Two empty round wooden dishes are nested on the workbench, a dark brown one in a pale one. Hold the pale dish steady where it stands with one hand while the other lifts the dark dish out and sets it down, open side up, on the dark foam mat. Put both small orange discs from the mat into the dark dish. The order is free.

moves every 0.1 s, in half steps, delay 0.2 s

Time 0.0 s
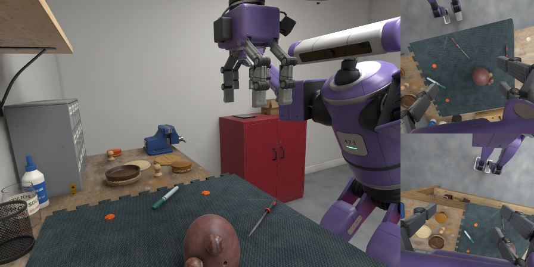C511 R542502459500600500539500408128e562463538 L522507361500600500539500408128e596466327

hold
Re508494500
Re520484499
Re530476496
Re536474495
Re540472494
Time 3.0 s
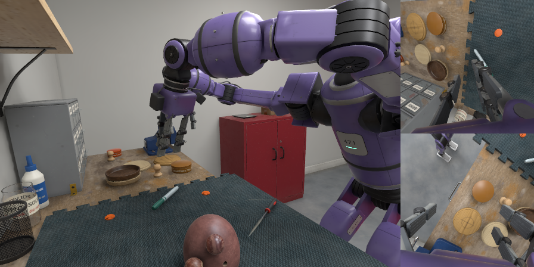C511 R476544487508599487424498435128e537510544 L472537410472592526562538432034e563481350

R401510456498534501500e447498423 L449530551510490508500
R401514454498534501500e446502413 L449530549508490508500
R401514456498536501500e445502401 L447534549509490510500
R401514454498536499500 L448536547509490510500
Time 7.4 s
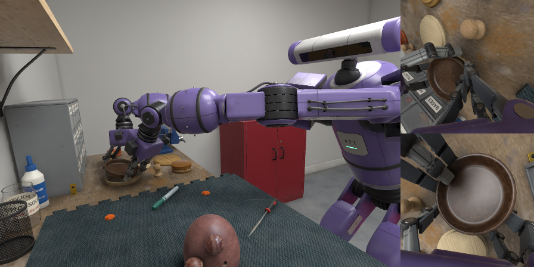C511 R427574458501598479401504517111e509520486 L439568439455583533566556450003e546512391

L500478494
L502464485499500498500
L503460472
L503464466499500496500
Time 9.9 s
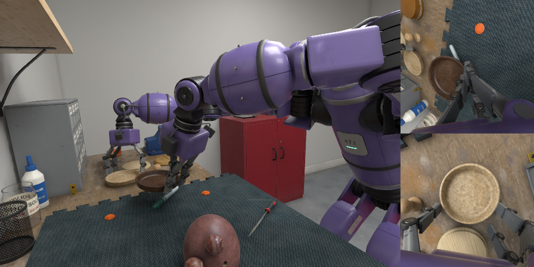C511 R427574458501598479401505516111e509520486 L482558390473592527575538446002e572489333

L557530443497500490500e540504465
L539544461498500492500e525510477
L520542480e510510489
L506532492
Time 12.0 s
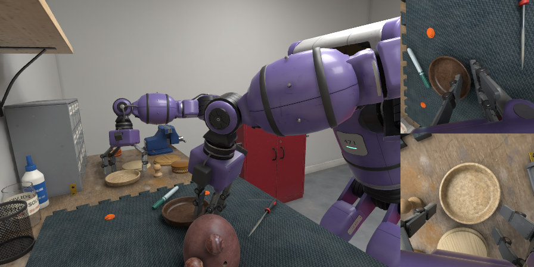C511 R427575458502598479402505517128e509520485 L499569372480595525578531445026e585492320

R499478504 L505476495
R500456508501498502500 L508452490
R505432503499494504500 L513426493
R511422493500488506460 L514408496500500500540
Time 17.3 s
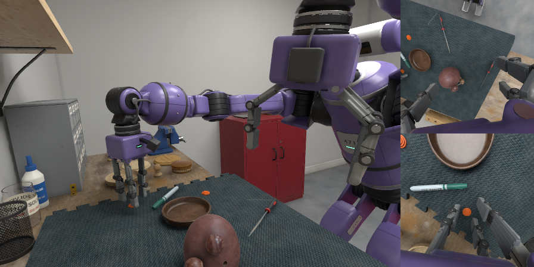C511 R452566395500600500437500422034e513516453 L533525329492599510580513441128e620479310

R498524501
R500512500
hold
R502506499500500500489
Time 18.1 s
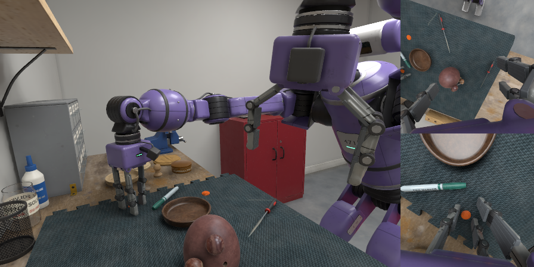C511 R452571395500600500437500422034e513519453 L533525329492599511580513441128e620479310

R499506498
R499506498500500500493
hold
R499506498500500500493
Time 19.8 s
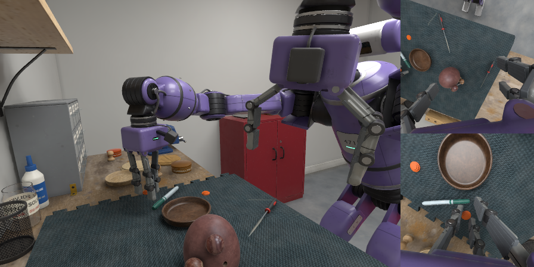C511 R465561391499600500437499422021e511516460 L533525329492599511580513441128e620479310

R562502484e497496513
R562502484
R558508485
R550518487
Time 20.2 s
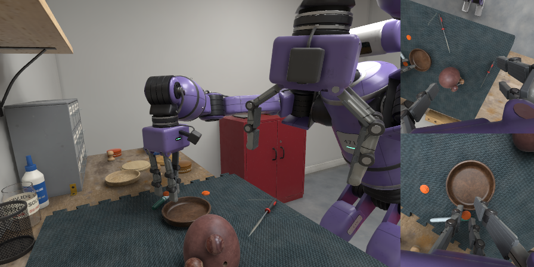C511 R479561388499600500437500422021e510517464 L533525329492599511580513441128e620479310

R531530492
R512538497
R502532499
R500522500
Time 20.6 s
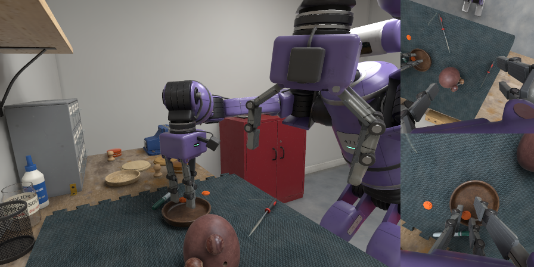C511 R488566385500600500437500422021e510520465 L533525329492599511580513441128e620479310

R500512500
hold
hold
R500500500500500500510
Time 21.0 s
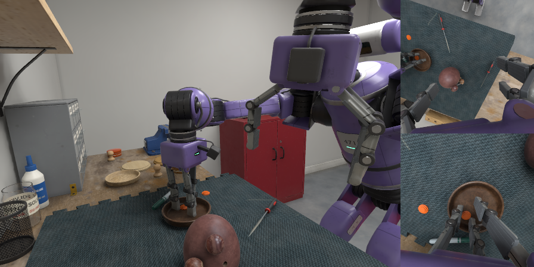C511 R488570385500600500437500422021e510523466 L533525329492599511580513441128e620479310

hold
hold
hold
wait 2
R500498500
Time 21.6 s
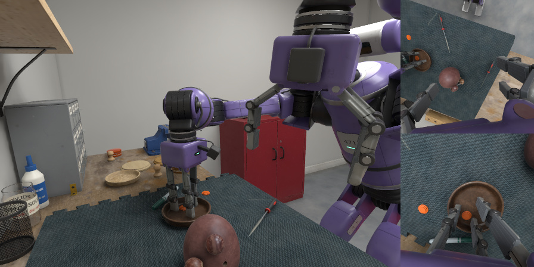C511 R488570385500600500437500422031e510523466 L533525329492599511580513441128e620479310

R500480500
R501462504500500500503
R509454525e496464524
R519460549e494460557
R525476572
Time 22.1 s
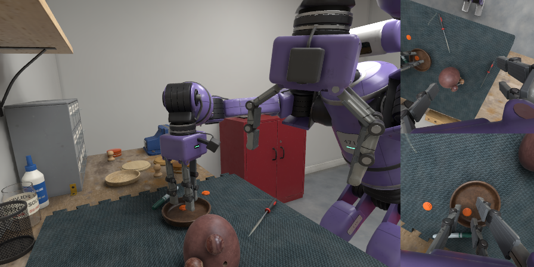C511 R489565386500600500437500422031e510520466 L533525329492599511580513441128e620479310

R529498585
R528508582
R525514570
R517524549
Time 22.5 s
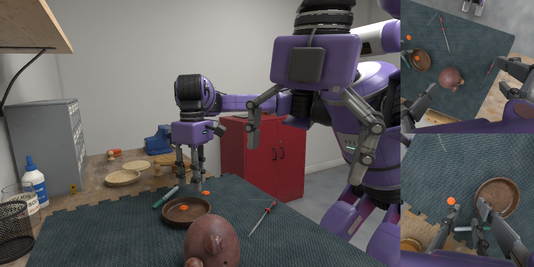C511 R494561402499600500437499422034e509516481 L533525329492599511580513441128e620479310

R512530528
R505520511
hold
R500500500
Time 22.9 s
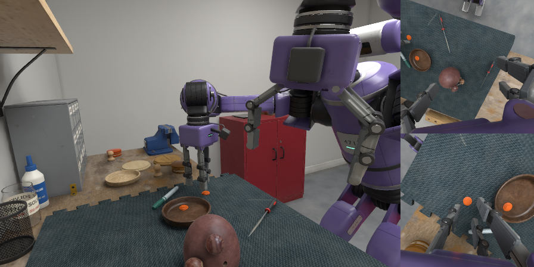C511 R498566412500600500437500422034e510518494 L533525329492599511580513441128e620479310

hold
R500502500
R500516500
R500530500
R500530500
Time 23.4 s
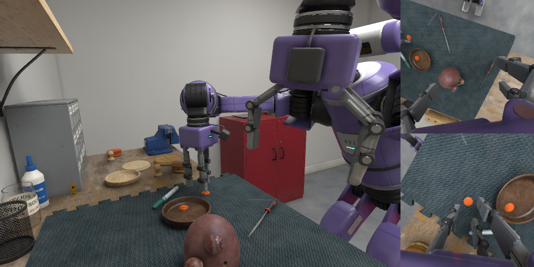C511 R497566412500600500437500422034e510518494 L533525329492599511580513441128e620479310

R500524500
R502514499
hold
hold
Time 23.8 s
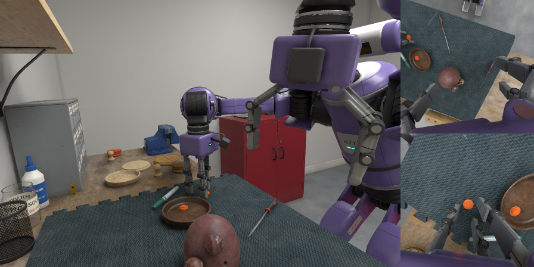C511 R497571412500600500437500422034e510521494 L533525329492599511580513441128e620479310

R502506499500500500490
hold
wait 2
R499506498500500500493
hold
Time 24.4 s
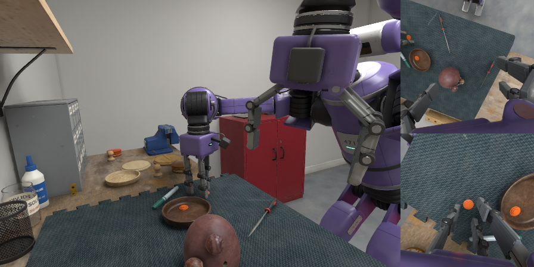C511 R498571412500600500437500422030e510521494 L533525329492599511580513441128e620479310

R498506499500500500492
hold
hold
hold
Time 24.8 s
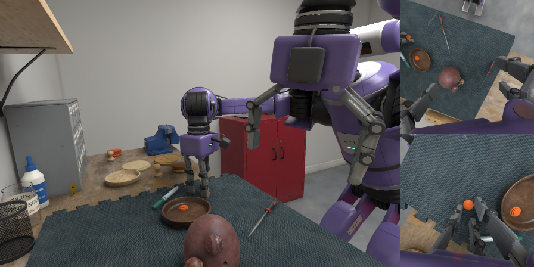C511 R498572412500600500437500422022e510521494 L533525329492599511580513441128e620479310

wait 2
R500490500
R499474498
R497456488
R494452477
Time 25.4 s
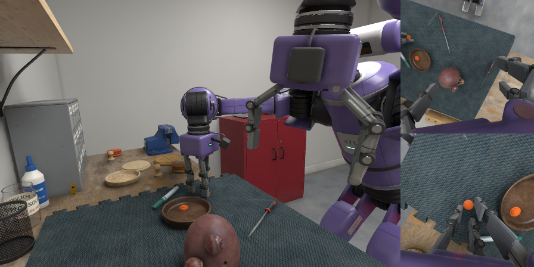C511 R498571412500600500437500422021e510521494 L533525329492599511580513441128e620479310

R489464459
R486480446
R484492438
R481496437
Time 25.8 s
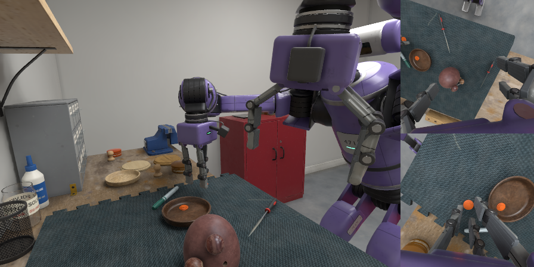C511 R496562407500600500437500422021e509517488 L533525329492599510580513441128e620479310

R482500439
R484502438
R485508442
R487518450
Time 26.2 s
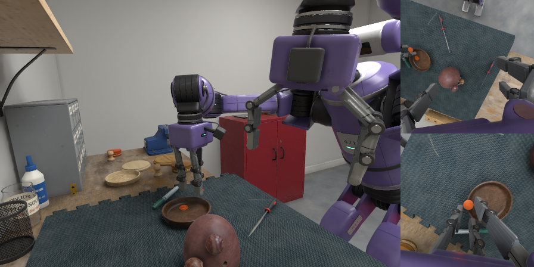C511 R492561393501600501437501422021e509516473 L533525329492599510580513441128e620479310

R492530469
R494538487
R498534499
R500524500
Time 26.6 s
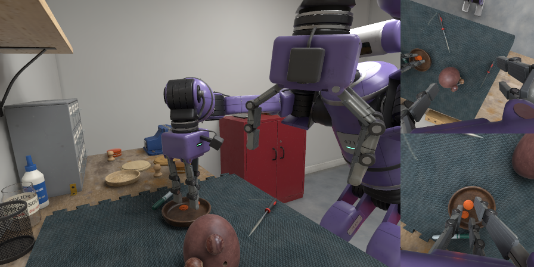C511 R490565382500600501437501422021e510517462 L533525329492599510580513441128e620479310

hold
hold
R501500502
hold
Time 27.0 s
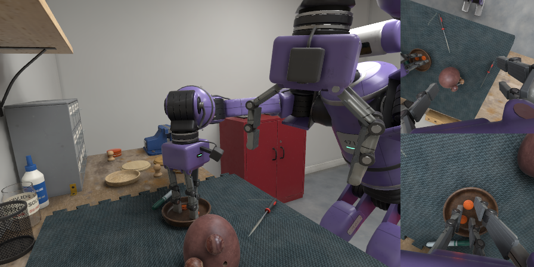C511 R490570382500600500437500422021e510520463 L533525329492599511580513441128e620479310

R500502500500500500510
hold
R500500500
hold
hold
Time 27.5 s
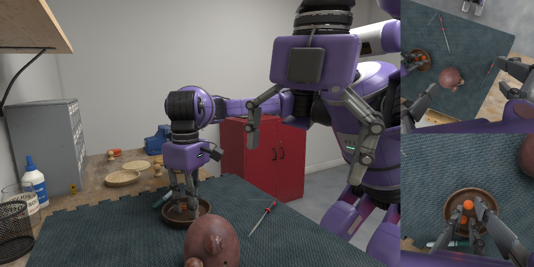C511 R490570382500600500437500422021e510520463 L533525329492599511580513441128e620479310

hold
R500498500
R500480500
R500458500
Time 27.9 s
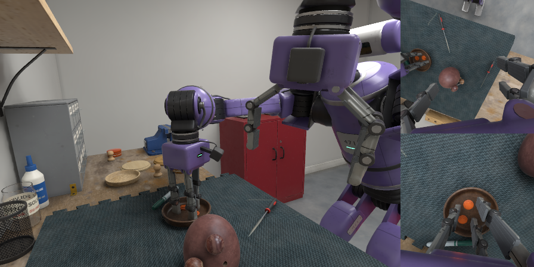C511 R490570382500600500437500422031e510520463 L533525329492599511580513441128e620479310

R502434501
R506420507500500500540e502452499
R519418524500500500540e500438523
R534426541500500500540e499428544
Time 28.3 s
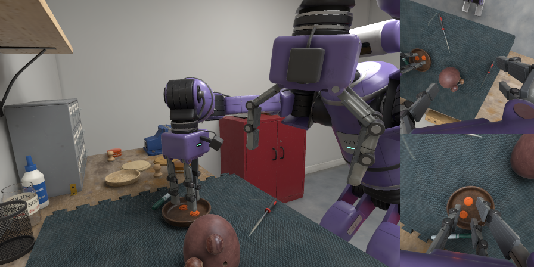C511 R490561382500600500437500422031e510516462 L533525329492599511580513441128e620479310

R540440549500500500540e500440554
R538448548499500498540e503456549
R531464539501500498540e505464542
R524474529501500498540e506466531
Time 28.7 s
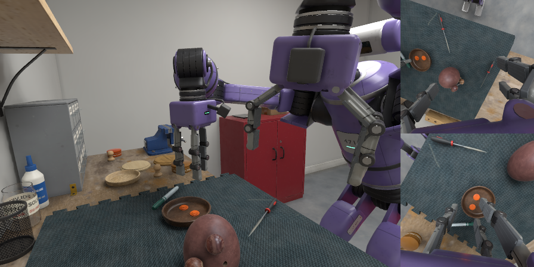C511 R496545390499600499437499422056e511502471 L533525329492599511580513441128e620479310

R513484517501500498540e505478517
R503494505502500499540
R500502500500500500527
hold
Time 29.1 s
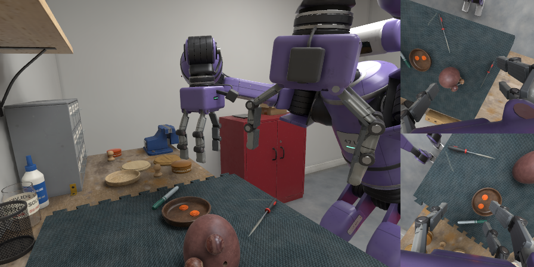C511 R501539396500600500437500422101e512495478 L533525329492599511580513441128e620479310

hold
hold
hold
hold
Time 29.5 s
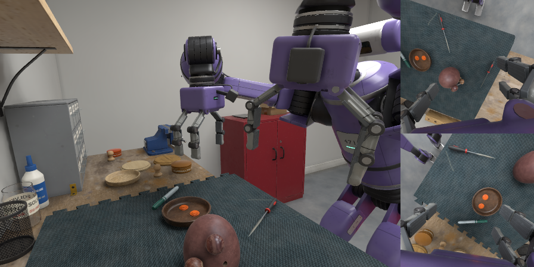C511 R501539396500600500437499423128e512495478 L533525329492599511580513441128e620479310

hold
hold
hold
hold
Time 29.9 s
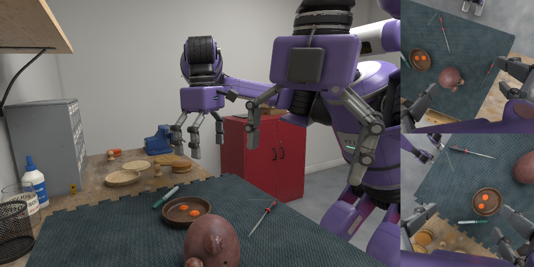C511 R501539396500600500437500422128e512495478 L533525329492599511580513441128e620479310

hold
hold
hold
hold
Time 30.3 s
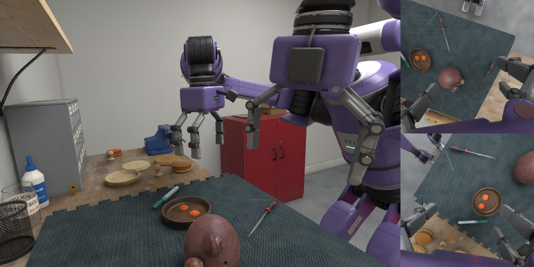C511 R501539396500600500437500423128e512495478 L533525329492599511580513441128e620479310

done
